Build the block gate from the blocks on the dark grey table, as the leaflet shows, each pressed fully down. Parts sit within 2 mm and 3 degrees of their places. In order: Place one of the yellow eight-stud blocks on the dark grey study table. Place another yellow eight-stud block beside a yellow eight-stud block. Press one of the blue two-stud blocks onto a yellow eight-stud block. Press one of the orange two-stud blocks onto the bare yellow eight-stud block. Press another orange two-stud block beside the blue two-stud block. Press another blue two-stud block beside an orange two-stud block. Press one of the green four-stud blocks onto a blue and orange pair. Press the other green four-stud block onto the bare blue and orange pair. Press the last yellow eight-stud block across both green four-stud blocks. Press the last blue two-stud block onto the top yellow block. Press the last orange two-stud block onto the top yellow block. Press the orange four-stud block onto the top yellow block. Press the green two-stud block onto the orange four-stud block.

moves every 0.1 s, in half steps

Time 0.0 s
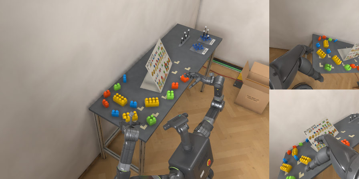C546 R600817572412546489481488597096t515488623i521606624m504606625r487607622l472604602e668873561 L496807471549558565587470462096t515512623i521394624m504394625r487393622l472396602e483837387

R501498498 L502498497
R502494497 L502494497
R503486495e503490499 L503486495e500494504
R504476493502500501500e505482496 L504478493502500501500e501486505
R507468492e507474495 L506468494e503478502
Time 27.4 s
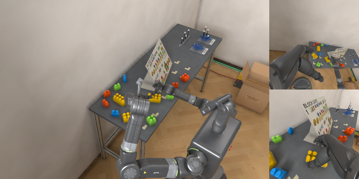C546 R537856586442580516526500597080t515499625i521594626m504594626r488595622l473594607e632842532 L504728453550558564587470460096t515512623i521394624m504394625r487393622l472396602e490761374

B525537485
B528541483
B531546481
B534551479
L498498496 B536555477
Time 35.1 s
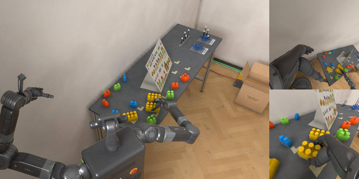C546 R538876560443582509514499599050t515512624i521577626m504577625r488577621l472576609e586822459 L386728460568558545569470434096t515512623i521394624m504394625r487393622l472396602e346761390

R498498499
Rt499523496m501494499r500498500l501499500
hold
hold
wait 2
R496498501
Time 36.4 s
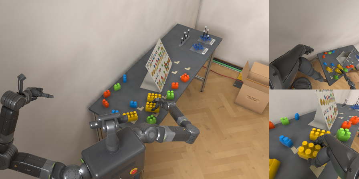C546 R537876561442581509514499599050t515512624i521577625m504578626r488578622l473577609e586822459 L386728460568558545569470434096t515512623i521394624m504394625r487393622l472396602e346761390

R498508499t500523496
R498508499
R498506499
R498502499
hold
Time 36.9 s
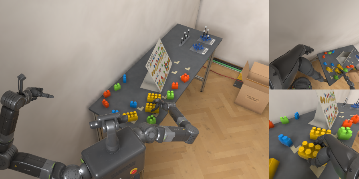C546 R537879561442581509514500599050t515512624i521578625m504578626r488578622l473577609e585823459 L386728460568558545569470434096t515512623i521394624m504394625r487393622l472396602e346761390

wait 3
Rt500511499i500494499m500497499r500499500
Rt499500500i500499500m500499500r500499500l500500501
Rt500499500i500501500m500501500r500501500l500501500
Rt500499500i500502500m500502500r500502500l500502500
Rt500499500i500503500m500503500r500503500l500503499
Rt500498500i500503500m500503500r500504500l500504500
Rt500493500i500508500m500509500r500509500l500512500
Rt500489500i500513500m500513500r500514500l500513499
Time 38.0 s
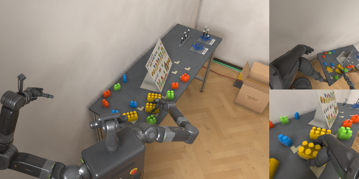C546 R537879561442581509514500599060t515508624i521583625m504583626r488583622l473584610e585823459 L386728460568558545569470434096t515512623i521394624m504394625r487393622l472396602e346761390

Rt500491500m500512500
Rl500506498
Rt500499500
hold
hold
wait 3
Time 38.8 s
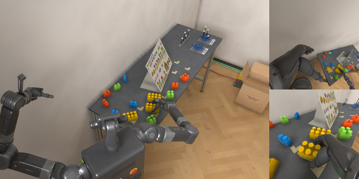C546 R537879561442581509514500599080t515499624i521594625m504595626r488594622l473595607e585823459 L386728460568558545569470434096t515512623i521394624m504394625r487393622l472396602e346761390

R498466499
R496436499500498500500e515472498
R483426495500488500500e515464506
R467436493500478500500
R456452494501470498500
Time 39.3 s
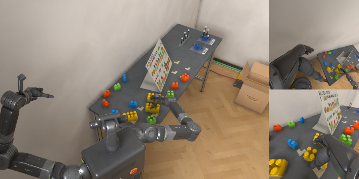C546 R533864560441581503504499600080t515499624i521594625m504595626r488594622l473595607e587817461 L386728459568558545569470434096t515512623i521394624m504394625r487393622l472396602e346761390

R450466495501464498500
R446476494500462500500
R444480493500462500500
R440484492500462500500
R436488491500464500500
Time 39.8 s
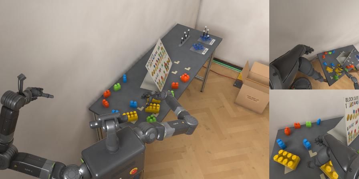C546 R518859558444581483470500595080t515499624i521594625m504595626r488594622l473595607e585815471 L386728460568558545569470434096t515512623i521394624m504394625r487393622l472396602e346761390

R432490490501464498500e476488549
R432494490501464498500e470496550
R430494489500462500500e462512548
R431496487500462500500
R433494486502464501500
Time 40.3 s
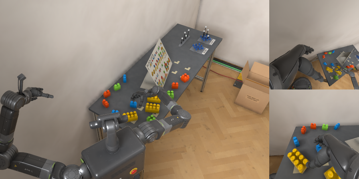C546 R501859555454582465439500580080t515499624i521594625m504595626r488594622l473595607e576816484 L386728460568558545569470434096t515512623i521394624m504394625r487393622l472396602e346761390

R434492484502464501500
R436492483502464499500
R437492481502462499500
R437494481500462500500
R436496485500464500500
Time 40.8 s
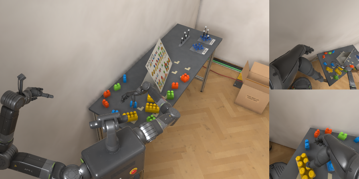C546 R485857551469582452416500555080t515499624i521594625m504595626r488594622l473595607e561823494 L386728460568558545569470434096t515512623i521394624m504394625r487393622l472396602e346761390

R433498486501464498500
R431500487502464501500
R428502489502464501500
R428508489502464501500
R437516489502468499500
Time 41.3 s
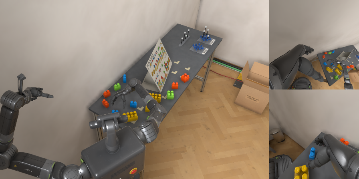C546 R467859548486583446403500524080t515499624i521594625m504595626r488594622l473595607e539826504 L386728460568558545569470434096t515512623i521394624m504394625r487393622l472396602e346761390

R449524490501474498500
R471526494500484500500
R491522495
R502514499
hold
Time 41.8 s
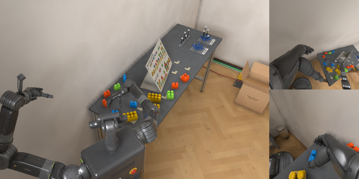C546 R462865548492583445401500515080t515499624i521594625m504595626r488594622l473595607e529827507 L386728460568558545569470434096t515512623i521394624m504394625r487393622l472396602e346761390

hold
hold
hold
hold
hold
R503498497
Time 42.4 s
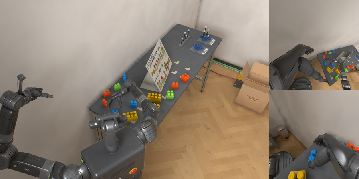C546 R462865548492583445401500515080t515499624i521594625m504595626r488594622l473595607e529827507 L386728460568558545569470434096t515512623i521394624m504394625r487393622l472396602e346761390

R505498497
hold
hold
hold
R501522498t500505500i500495500m500495500r500495500l500495502
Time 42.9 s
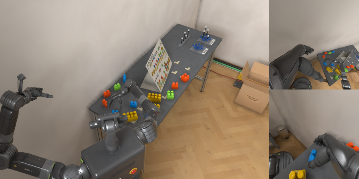C546 R462865548491583445401500515080t515499624i521594625m504595626r488594622l473595607e529827507 L386728460568558545569470434096t515512623i521394624m504394625r487393622l472396602e346761390

R502548499t500511500i500489500m500489500r500489500l500489502
R502560499t500511500i500488500m500489500r500489500l500488502
R501552498t500511500i500489500m500488500r500488500l499490500
R501534498t500509500i500495500m500495500r500495500l499497500
R501518498t500503500i500495500m500494500r500495500l500497500
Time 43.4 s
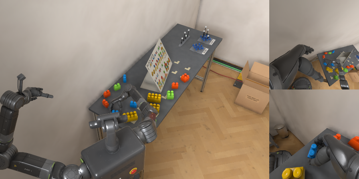C546 R463878548491583444401500515053t515512625i521580626m504581626r488579622l472580609e525830505 L386728460568558545569470434096t515512623i521394624m504394625r487393622l472396602e346761390

Rt500506499m500498499r500496500l500497500
Rt501524496i500486498m500493498
Rt503541488i499479495m500489497
Rt504544486i499476494m500488497
Ri499474494m500485497r500498500l500499500
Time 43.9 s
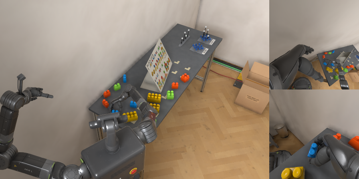C546 R463878548491583445401500515049t515516624i521579625m504580625r488576622l472577609e525830505 L386728460568558545569470434096t515512623i521394624m504394625r487393622l472396602e346761390

Rt503537489i500475495m500485497r500496500l500496500
R501496498t502531492i500480496m501487497
R501482498t501522496i500484498m501490499
R504462499501502498500t500516498i500488499m500492499
R523444506500512500500t500512499i500490499m500493499
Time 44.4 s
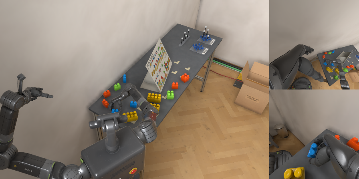C546 R463873548491583445401501516050t515514625i521579626m504580626r488572622l472574609e527829506 L385728460568558545569470434096t515512623i521394624m504394625r487393622l472396602e346761390

R546436513500524500500t500509499i499492499m500494499e574486493
R563438519500532500500m500495499
R567444520499536502500t501514498i500491499m500495499
R566456518499538502500t501521497i500488499m500493499
R562464515500538500500t501525496i500486498m500492498
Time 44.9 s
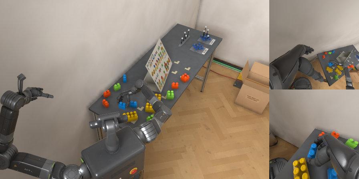C546 R479860553474583451411500546050t515513624i521578626m504579626r488572622l472574609e548826501 L386728460568558545569470434096t515512623i521394624m504394625r487393622l472396602e346761390

R556470513500538500500t502525495
R555474511499538502500t502524496
R552478508499538502500t502522496
R550482505500538500500t501521497i499487498
R550484505500538500500t501520497
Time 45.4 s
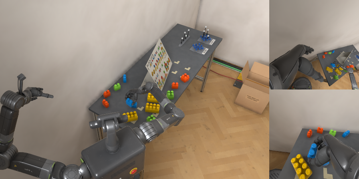C546 R492854556459583463433499574050t515514624i521578626m504579626r488572622l472574609e567820491 L386728460568558545569470434096t515512623i521394624m504394625r487393622l472396602e346761390

R550484505500536500500i500488498m500493498e563450465
R553484504500538500500t501519497
R555484503500538500500
R554484500499536502500e545470458
R554486500499532502500t501521497e533500453
